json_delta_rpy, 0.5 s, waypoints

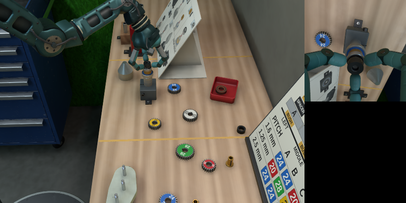R 583 32 136, 0 0 -100, -69 72 0, 32, tips 0 -24 136, 21 12 137, -21 12 136. Base. Camera 182 -833 858, 32 66 -68, 89 -46 -3

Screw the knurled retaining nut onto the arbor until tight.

{"arm": {"position": {"x": -0.1, "y": 0.1, "z": 0.1}, "rotation": {"roll": 0.5, "pitch": 0.1, "yaw": -0.2}, "grip": 0.15, "thumb": {"thumb_x": 0.0, "thumb_y": 5.2, "thumb_z": 0.6}, "index": {"index_x": -5.3, "index_y": -3.5, "index_z": 0.0}, "middle": {"middle_x": 4.0, "middle_y": -2.0, "middle_z": 0.0}}, "base": {"forward": 0.1, "left": 0.0, "turn_left": 0.0}}
